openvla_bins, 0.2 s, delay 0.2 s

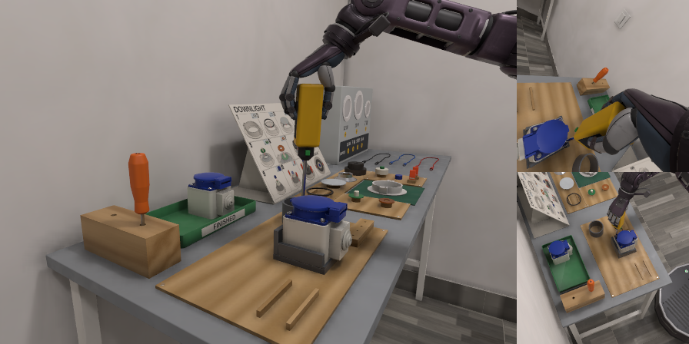R 87 -103 569, 1 97 26, -100 1 -1, 37, tips 13 14 104, 17 63 105, 3 64 105, -11 64 102, -23 60 92. Base. Camera 283, 0 -97 -23

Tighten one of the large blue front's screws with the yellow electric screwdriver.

128 128 128 128 128 128 69 128 128 128 128 128 128 128 128 128 128 128 128 128 128 128 128 128 128
